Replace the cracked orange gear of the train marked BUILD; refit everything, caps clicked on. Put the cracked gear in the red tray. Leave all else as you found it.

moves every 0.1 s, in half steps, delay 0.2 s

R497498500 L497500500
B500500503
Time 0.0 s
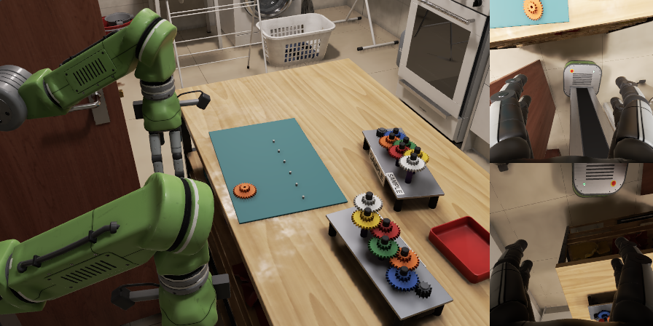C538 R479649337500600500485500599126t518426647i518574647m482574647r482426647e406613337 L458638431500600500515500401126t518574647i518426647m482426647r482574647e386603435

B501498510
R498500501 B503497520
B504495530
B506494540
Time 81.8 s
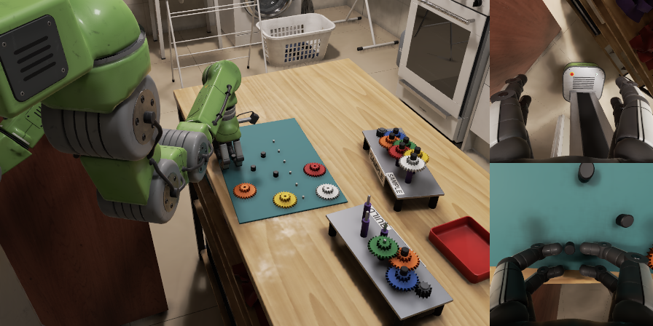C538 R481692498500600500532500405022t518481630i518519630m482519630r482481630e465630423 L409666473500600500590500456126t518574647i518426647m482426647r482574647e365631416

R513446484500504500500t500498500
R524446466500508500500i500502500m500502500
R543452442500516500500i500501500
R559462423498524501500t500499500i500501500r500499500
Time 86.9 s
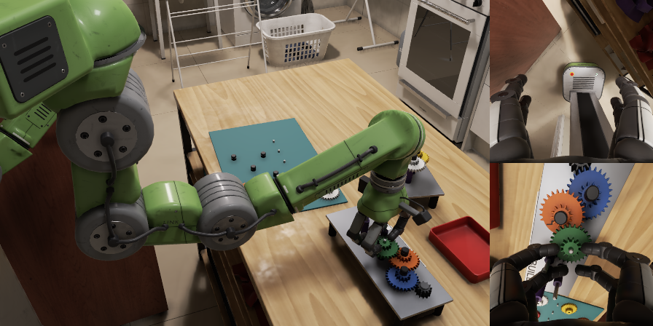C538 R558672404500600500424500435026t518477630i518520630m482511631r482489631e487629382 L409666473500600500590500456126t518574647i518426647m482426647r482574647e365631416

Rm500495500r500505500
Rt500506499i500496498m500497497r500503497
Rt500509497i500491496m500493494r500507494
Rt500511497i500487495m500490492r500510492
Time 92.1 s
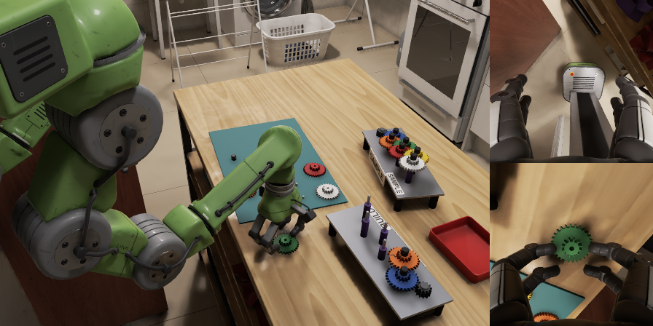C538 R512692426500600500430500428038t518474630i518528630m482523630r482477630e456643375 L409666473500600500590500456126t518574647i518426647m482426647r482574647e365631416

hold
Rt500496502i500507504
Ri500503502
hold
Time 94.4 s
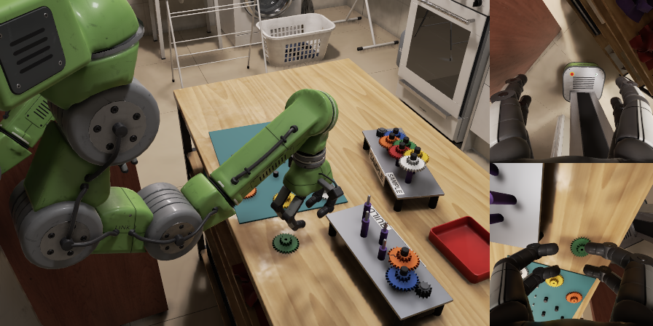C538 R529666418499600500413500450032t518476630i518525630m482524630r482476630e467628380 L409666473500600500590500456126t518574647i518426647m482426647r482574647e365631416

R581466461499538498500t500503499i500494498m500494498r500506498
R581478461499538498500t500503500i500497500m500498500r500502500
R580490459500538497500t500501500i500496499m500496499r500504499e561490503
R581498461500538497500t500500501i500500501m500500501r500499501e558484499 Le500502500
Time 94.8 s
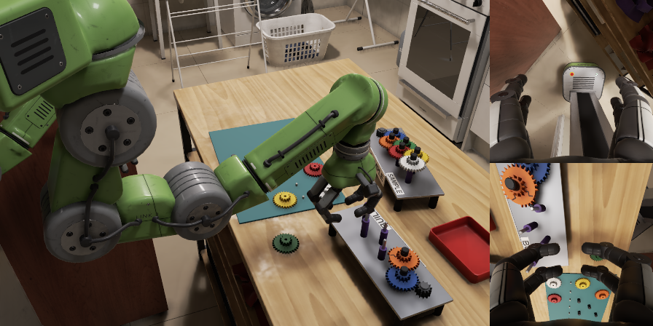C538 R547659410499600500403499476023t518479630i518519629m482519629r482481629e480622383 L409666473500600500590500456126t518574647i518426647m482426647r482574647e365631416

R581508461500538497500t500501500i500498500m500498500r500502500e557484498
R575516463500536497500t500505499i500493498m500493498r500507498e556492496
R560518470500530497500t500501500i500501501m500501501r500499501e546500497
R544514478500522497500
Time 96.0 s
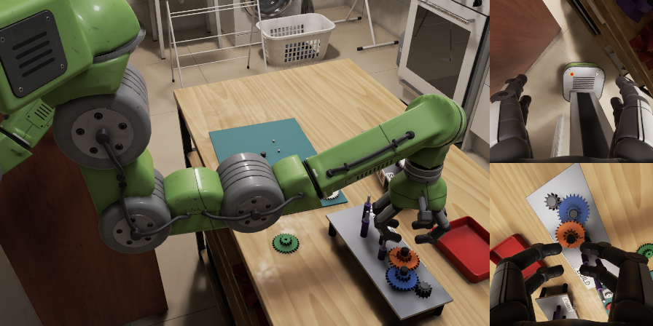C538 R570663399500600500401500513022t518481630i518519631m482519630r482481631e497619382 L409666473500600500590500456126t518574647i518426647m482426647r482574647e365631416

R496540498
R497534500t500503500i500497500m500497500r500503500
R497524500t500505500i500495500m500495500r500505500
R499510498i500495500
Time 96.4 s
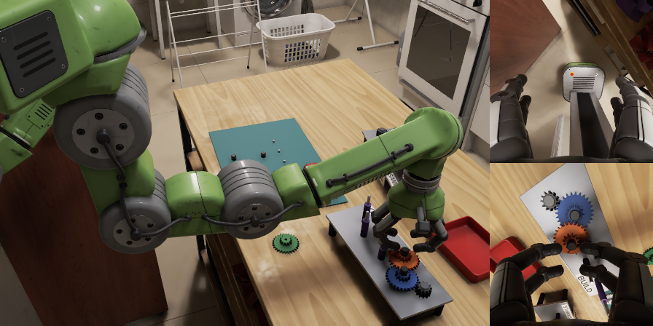C538 R570670399500600500401500513021t518481630i518519631m482519631r482481631e497623382 L409666473500600500590500456126t518574647i518426647m482426647r482574647e365631416

Rt500503500i500495500m500495500r500505500
Rt500503500i500498500m500495500r500505500
Ri500501500m500495500r500505500
Rt500500501m500495500r500505500
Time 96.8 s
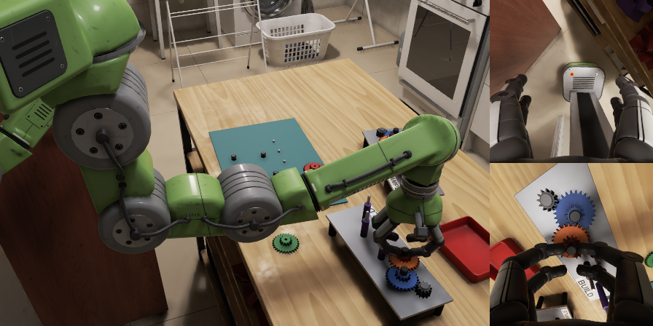C538 R570671399500600500401500513012t518486630i518514630m482513631r482487631e496624382 L409666473500600500590500456126t518574647i518426647m482426647r482574647e365631416

Rt500498500m500495500r500505500
Rm500495500r500505500
Rt500499501m500498500r500503500
Rt500504499i500495498m500496497r500504497
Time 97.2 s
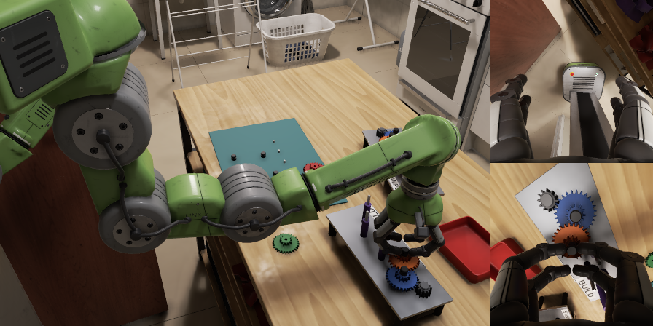C538 R570671399500600500401500513013t518486630i518515630m482507631r482492631e496624382 L409666473500600500590500456126t518574647i518426647m482426647r482574647e365631416

Rt500507497i500491496m500492494r500508494
Rt500509496i500487494m500489492r500511492
hold
Rm500489494r500511494
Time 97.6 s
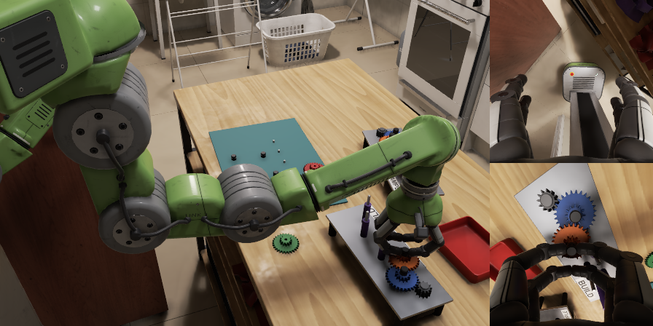C538 R570672399500600500401500513008t518489629i518513629m482506629r482494629e496624382 L409666473500600500590500456126t518574647i518426647m482426647r482574647e365631416

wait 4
R496498501
hold
hold
R496494498
R496492498
R497486500
R497480500
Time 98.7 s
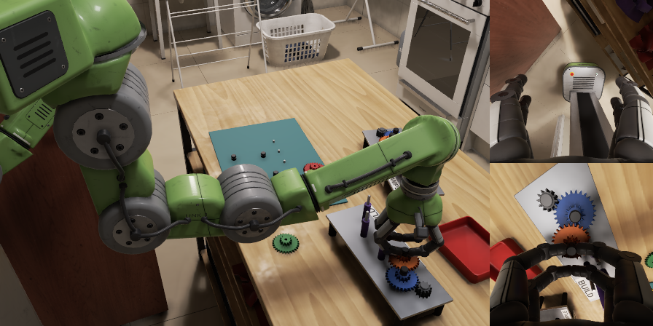C538 R570671399500600500401500513008t518488630i518513630m482506630r482494630e496624382 L409666473500600500590500456126t518574647i518426647m482426647r482574647e365631416

R497468500
R496464498t500509496i500488494m500488493r500512493
R496462498
R497466500
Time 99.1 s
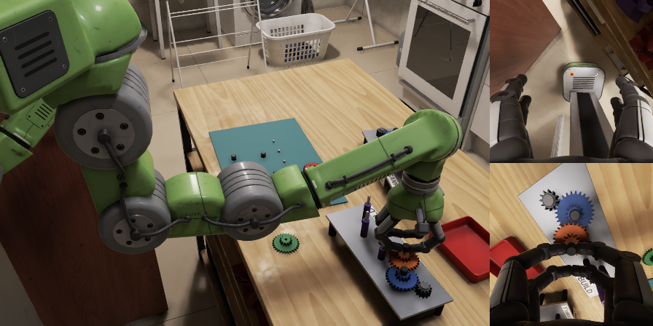C538 R570667399500600500401500513008t518489630i518512630m482506630r482494630e497622382 L409666473500600500590500456126t518574647i518426647m482426647r482574647e365631416

R499478498
R499490498
hold
R497496500
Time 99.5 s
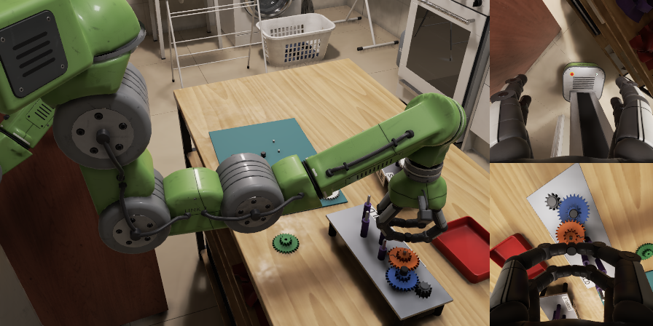C538 R570662399500600500401500513007t518489630i518513630m482506630r482494630e497619382 L409666473500600500590500456126t518574647i518426647m482426647r482574647e365631416

hold
hold
R487492516500496500500t500507496i500489495m500490494r500510494
R473482534500492500500t500506496i500491496m500491495r500509495
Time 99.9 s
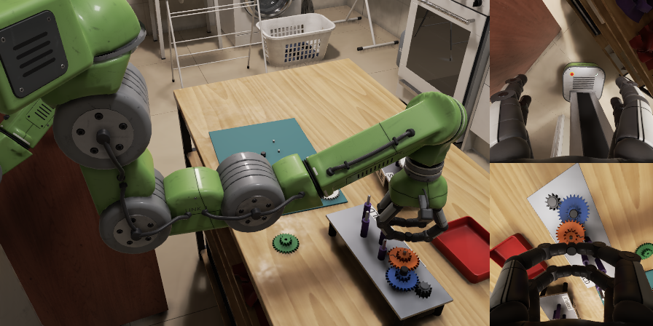C538 R570661399500600500401500513007t518489630i518513630m482506630r482494630e497619382 L409666473500600500590500456126t518574647i518426647m482426647r482574647e365631416

R457474558500484500500r500508495
R445472575500480500500t500505497i500492496m500492496r500508496
R436480587500476500500m500493496r500507496
R434490591500476500500
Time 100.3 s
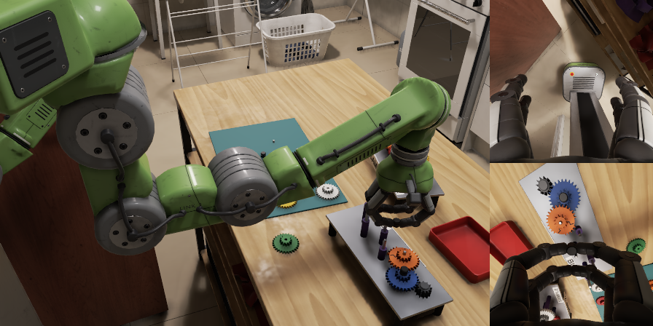C538 R562657410500600500400500503008t518489630i518513630m482506630r482494630e492617386 L409666473500600500590500456126t518574647i518426647m482426647r482574647e365631416

R433496592501476502500t500505497i500493496
R434500591501476502500i500493497
R434506591501474502500m500494497r500506497
R434514591500474500500
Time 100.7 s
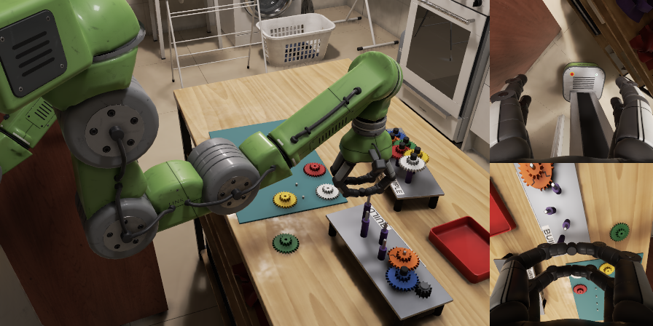C538 R549656429501600500401501486008t518489630i518513630m482506630r482494630e486617392 L409666473500600500590500456126t518574647i518426647m482426647r482574647e365631416

R436522590500476500500
R436526590501476502500t500504498
R437528588501476502500
R437526588503476500500
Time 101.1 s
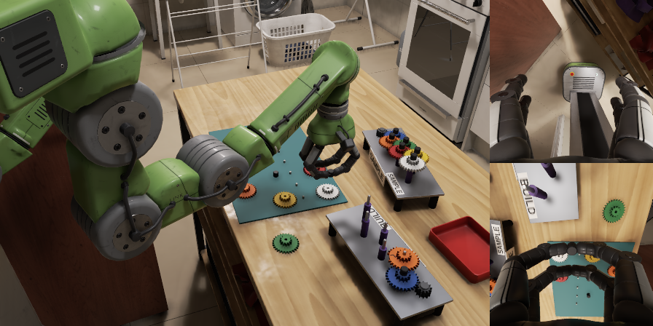C538 R536661448500600499405500468008t518489630i518513631m482506630r482494630e481620398 L409666473500600500590500456126t518574647i518426647m482426647r482574647e365631416

R437526588503476500500
R436526590503476500500
R436526590502476499500
R437528588502476499500
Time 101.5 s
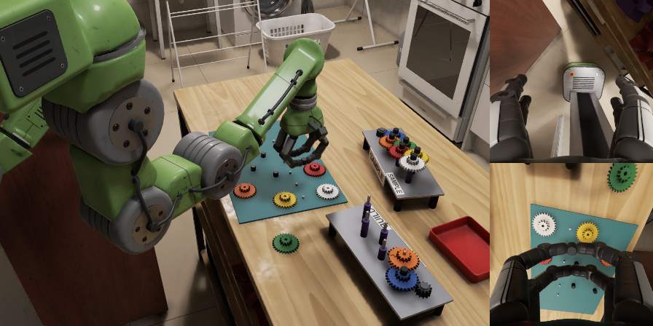C538 R523667467500600499412500452008t518489631i518513631m482506630r482494630e479623407 L409666473500600500590500456126t518574647i518426647m482426647r482574647e365631416

R437526588503476500500
R437526588503476500500
R437526588503476500500
R439528590503476500500
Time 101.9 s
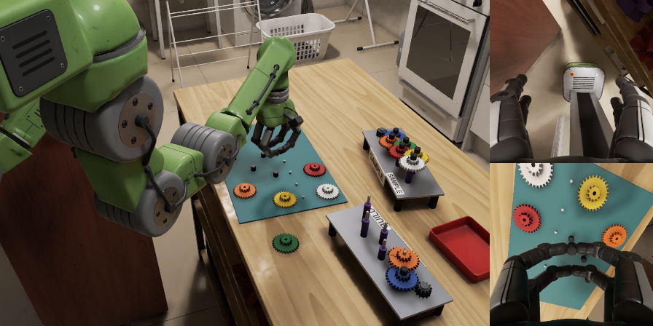C538 R510673486500600499422499437008t518489631i518513631m482506630r482494630e476624418 L409666473500600500590500456126t518574647i518426647m482426647r482574647e365631416

R439528590503476500500
R439528587503476500500
R441530583503476500500
R447532575504478499500
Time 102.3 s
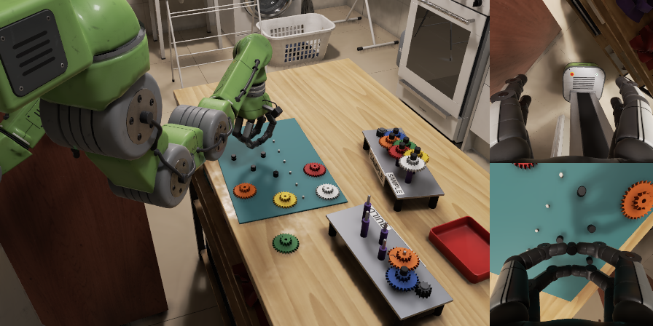C538 R497679505500600498434499425008t518489631i518513631m482506630r482494630e473620432 L409666473500600500590500456126t518574647i518426647m482426647r482574647e365631416

R464540554504484499500
R481544531
R493542511
R500532500t500503498i500495498m500495498r500505498
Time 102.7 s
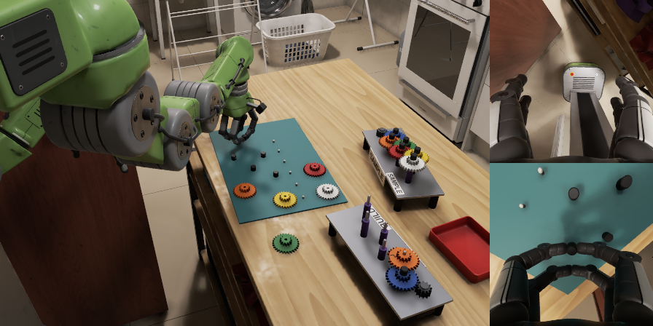C538 R488687517500600499443499418008t518489631i518513631m482506630r482494630e470614443 L408666473500600500590500456126t518574647i518426647m482426647r482574647e365631416

R503518498503500500500t500501499i500498499m500498499r500502499
Rt500499500i500501500m500501500r500499500
Rt500499500i500501500m500501500
Rt500498500i500502500m500502500r500498500
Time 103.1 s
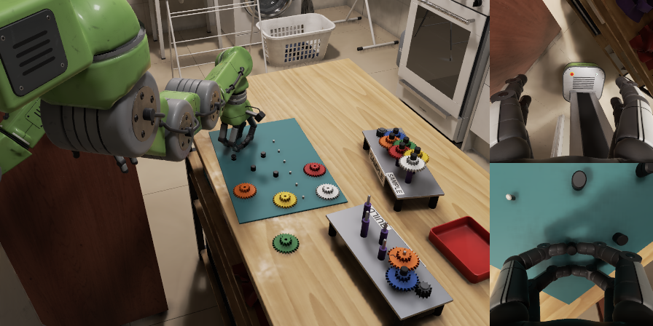C538 R488692517500600500443500418010t518488631i518514631m482506631r482494631e470614444 L409666473500600500590500456126t518574647i518426647m482426647r482574647e365631416

Rt500497500i500502500m500503500r500497500
Rt500494500i500506500m500507500r500493500
Rt500491500i500509500m500512500r500488500
Rt500491500i500510500m500510500r500490500
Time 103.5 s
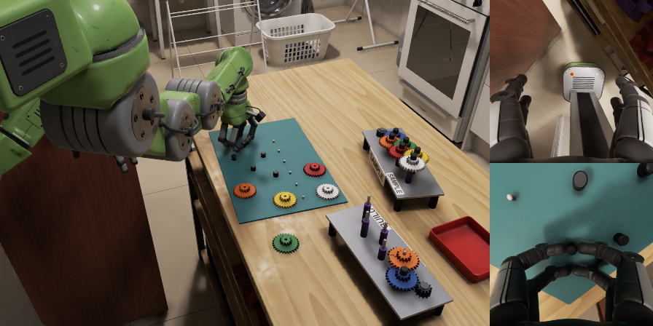C538 R488692517500600500443500418015t518485630i518516630m482509630r482491630e470615443 L409666473500600500590500456126t518574647i518426647m482426647r482574647e365631416

Ri500508500
Rt500496501
Rt500499500i500503500
Ri500501500
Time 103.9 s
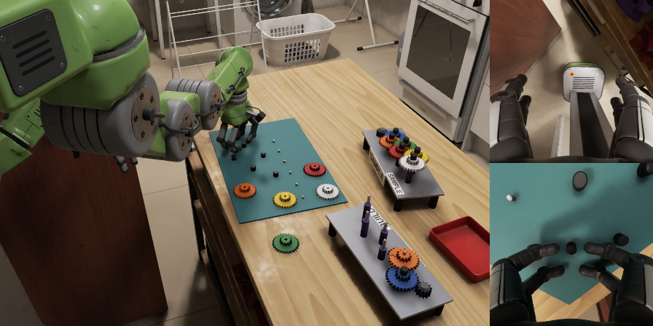C538 R489692517500600500443500418034t518476630i518526630m482519630r482481630e470615443 L409666473500600500590500456126t518574647i518426647m482426647r482574647e365631416

Rt500504500i500496500
hold
Rt500504500
Ri500495500
Ri500499500m500498500r500502500
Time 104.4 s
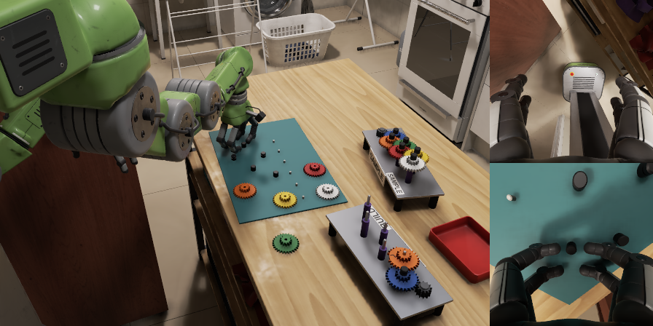C538 R489692517500600500443500418027t518480630i518523630m482519630r482481630e470615443 L409666473500600500590500456126t518574647i518426647m482426647r482574647e365631416

Rt500502499i500496498m500494498r500506498
Rt500503498i500495497m500493497r500507497
Rt500504499i500495498
R499498496t500499501i500500502m500504502r500496502
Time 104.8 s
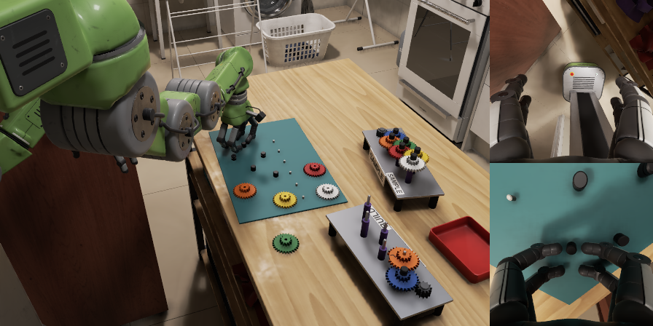C538 R489692517500600500443500418021t518482629i518519629m482515629r482485629e470615443 L409666473500600500590500456126t518574647i518426647m482426647r482574647e365631416

R501498494
hold
Rm500503501
Rr500498500
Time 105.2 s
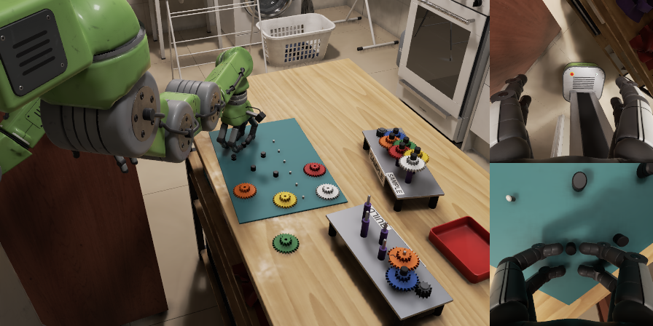C538 R489692517500600500443500418021t518481630i518518630m482518630r482482630e471615443 L409666473500600500590500456126t518574647i518426647m482426647r482574647e365631416

hold
R500488497t500498500i500502500m500504500r500496500
R499468496i500503500r500497500
R504450489500502500500r500499500
R514442476500504500500i500501500m500501500
R531448452500510500500t500499500i500501500r500499500
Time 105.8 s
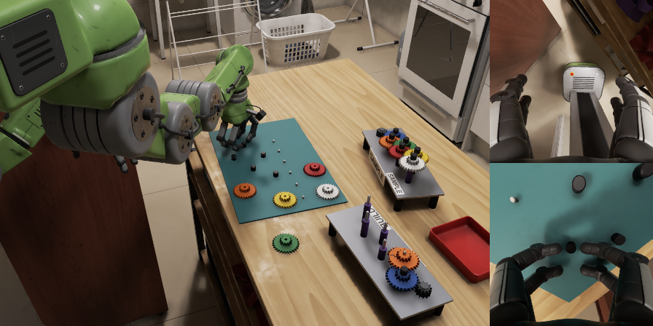C538 R489688517500600500443500418025t518480630i518520630m482521630r482479630e470615441 L409666473500600500590500456126t518574647i518426647m482426647r482574647e365631416

R548458429500518500500r500499500
R558466413498524501500t500499500i500501500
R563470409497526500500
R562472407497526500500t500499500i500501500m500501500r500499500
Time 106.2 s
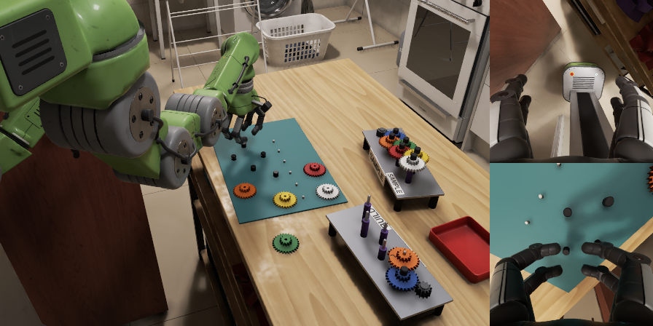C538 R496678506500600501436501423027t518479630i518522631m482522630r482478630e473621430 L409666473500600500590500456126t518574647i518426647m482426647r482574647e365631416

R562472407497526500500
R562472407498524501500t500498500i500501500r500499500
R563472409498524501500t500499500m500501500r500499500
R563472409496524501500t500499500i500501500m500501500r500499500
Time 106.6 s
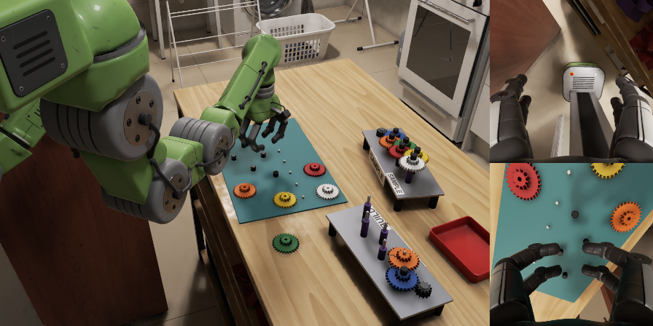C538 R509672488501600501423501436029t518478630i518522631m482523631r482477631e476625417 L409666473500600500590500456126t518574647i518426647m482426647r482574647e365631416

R563472406496526501500i500501500
R562474407497526500500t500499500i500501500m500501500r500499500
R562474407497524500500i500501500
R562472407497524500500t500499500i500501500m500501500r500499500
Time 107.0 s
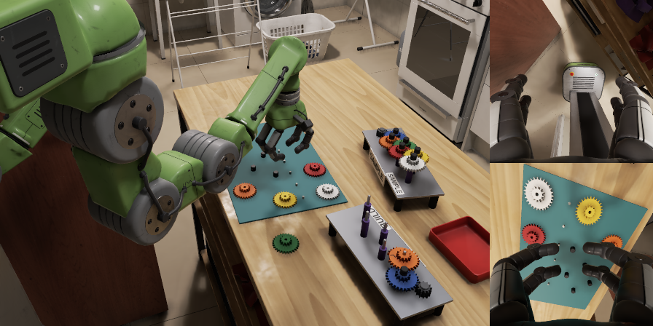C538 R522666469500600501413500451031t518477630i518523631m482523631r482477631e479625407 L409666473500600500590500456126t518574647i518426647m482426647r482574647e365631416

R562470407497526500500i500501500m500501500r500499500
R562472407497526500500
R563472409498524501500
R563476406500524500500t500499500i500501500m500501500r500499500
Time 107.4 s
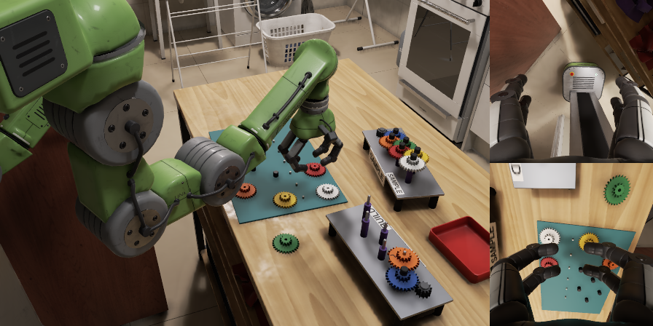C538 R534661450500600501406501467033t518476630i518524631m482524631r482476631e482622398 L409666473500600500590500456126t518574647i518426647m482426647r482574647e365631416

R563480406499526498500
R562488405497526500500
R562492407497526500500
R562498407499524498500e526484472 Le500502500
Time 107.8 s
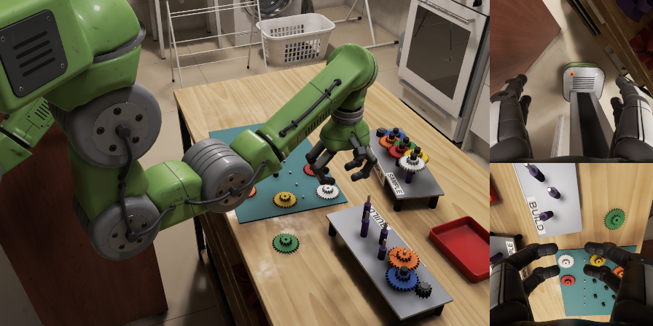C538 R548656431500600501401500484034t518475630i518525631m482525631r482475631e486619392 L409666473500600500590500456126t518574647i518426647m482426647r482574647e365631416

R560506409499524498500
R557516411499524498500
R554532416499522498500
R545536431499518498500
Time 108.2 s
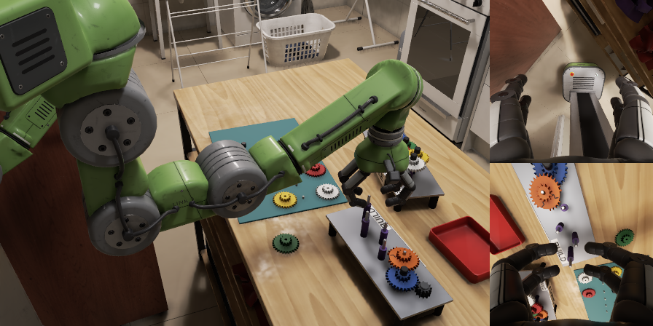C538 R561657412500600500400500502034t518475630i518525631m482525631r482475631e493617386 L409666473500600500590500456126t518574647i518426647m482426647r482574647e365631416

R533532451499514498500
R518518471500508497500
R506506488
hold
